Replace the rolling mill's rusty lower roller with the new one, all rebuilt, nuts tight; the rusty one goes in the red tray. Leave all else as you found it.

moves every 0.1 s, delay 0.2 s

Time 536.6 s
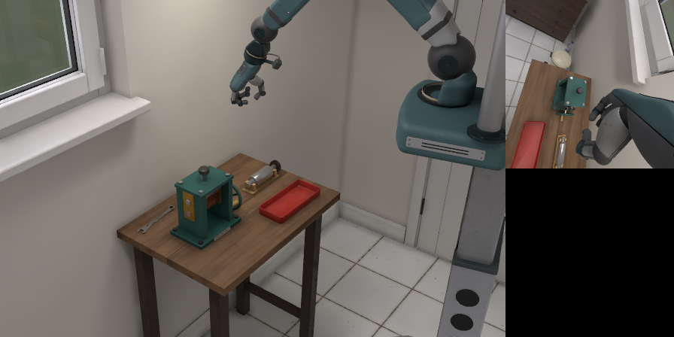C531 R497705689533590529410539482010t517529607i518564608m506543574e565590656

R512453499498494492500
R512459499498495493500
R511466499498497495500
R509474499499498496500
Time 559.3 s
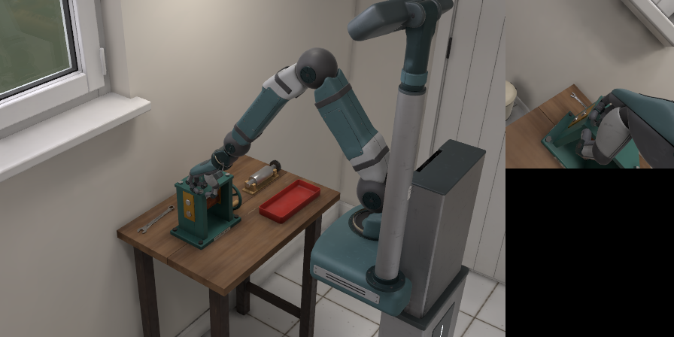C531 R460771657500600500415500552011t518529606i518566608m506543574e535651615

R487500512500501500500i499500500
R496502509i499502501
R502501506500501501500
R504501505500501501500
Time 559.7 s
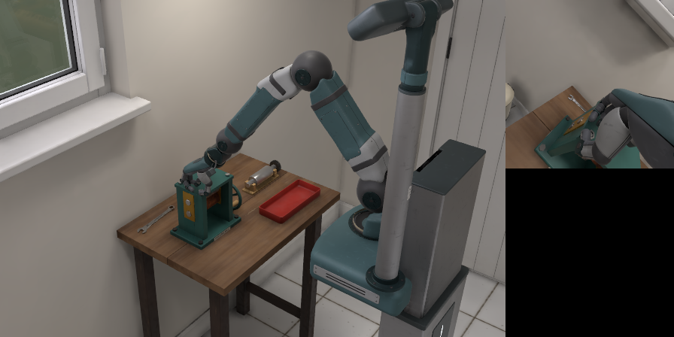C531 R455771660501600500415501553010t519528607i518562607m506543574e533653617

R504501506500501500500t495502500i500501500
R503501507500501500500
R499501507t493503499
R497501507500501500500t495504498
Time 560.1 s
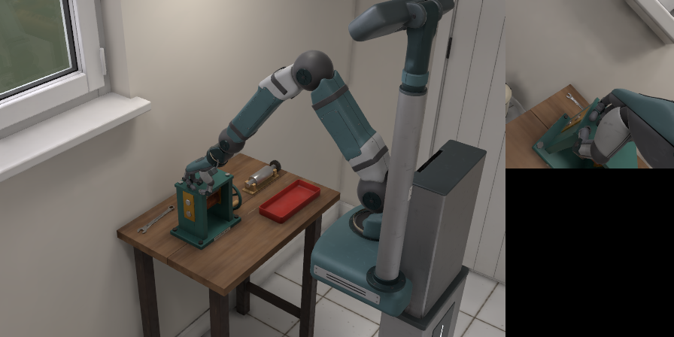C531 R457771662500600500416500554012t521527607i518564608m506543574e533653618

R498499506
R501498504500501500500t500503498
R507498499t501503498
R511500494t502502499
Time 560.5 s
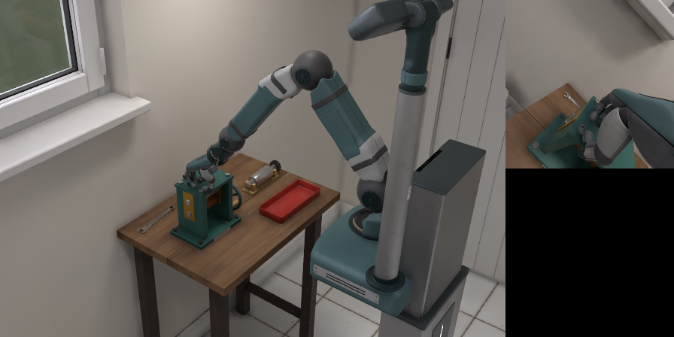C531 R457771665500600500417500555010t514529606i518565608m506543574e533654619

R505500491500499500500t503499501
R498501489500498500500
R496501493
hold
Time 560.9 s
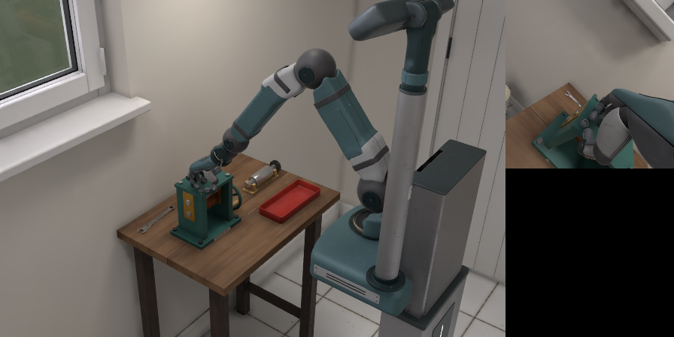C531 R459771662500600500416500555008t516531606i518565608m506543574e535652618

R500500500
Rt500499500
R501500501
R504500506500501500500
R508499509500502500500
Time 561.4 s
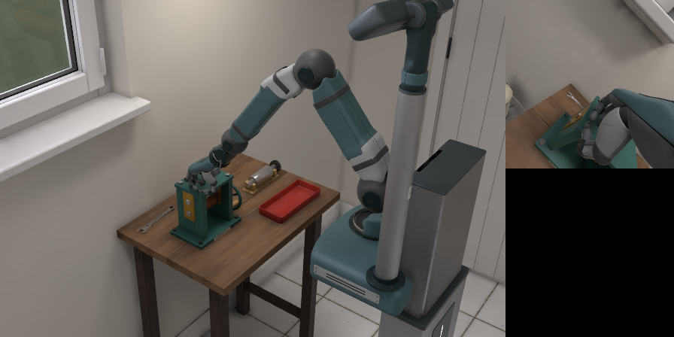C531 R459771661500600500416500554009t517530606i518565608m506543574e534652617

R509499504500502500500
R509500496
R505501492500499500500
R500501493
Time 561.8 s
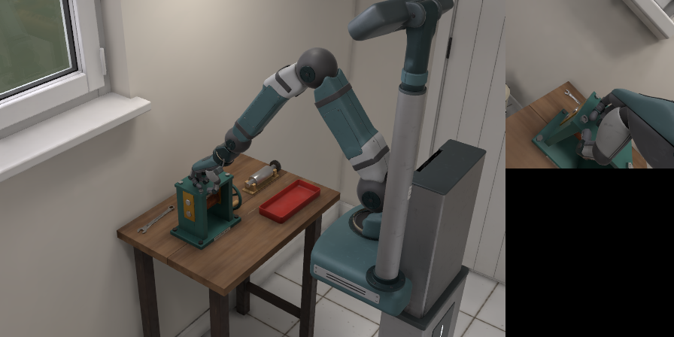C531 R462771663500600500417500556010t517529606i518565608m506543574e536652617

R497502495500499500500
R496501496500499500500
R496501494500498500500
R497501493i500497499
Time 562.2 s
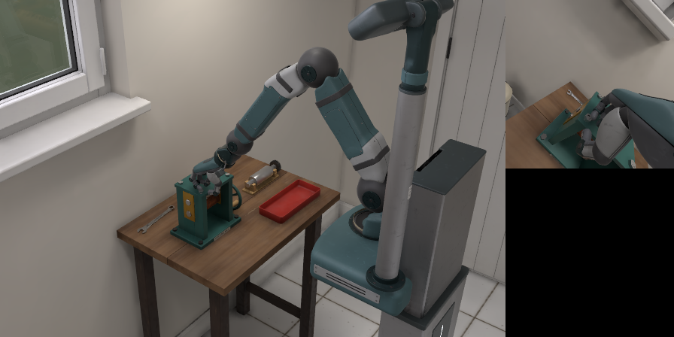C531 R462771661500600500416500555011t517529606i517566608m506543574e536651617

R499501492
R501501492500498499500i501495499
R500500493
R498499495500499500500i501494499
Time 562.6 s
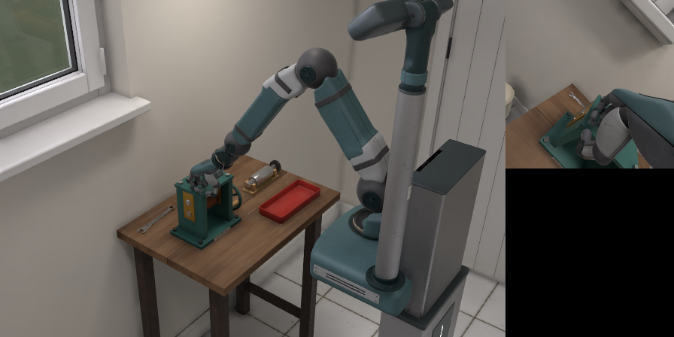C531 R460771658499600500415500553012t517529606i517568608m506543574e535651616

R490499504i500494498
R483499512
R487501512500501500500i500500499
R496502509i499502501
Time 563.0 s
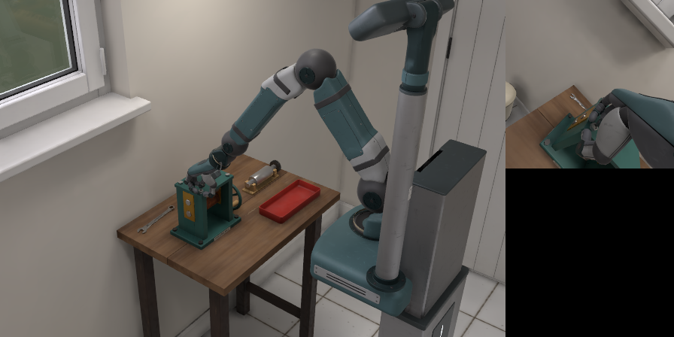C531 R458771658500600500415500552009t517529606i518562607m506543574e535652616

R502501506500501500500
R503501506500501500500t498502500i500502501
R502501506500501500500t496503499i500501500
R501500507500501500500
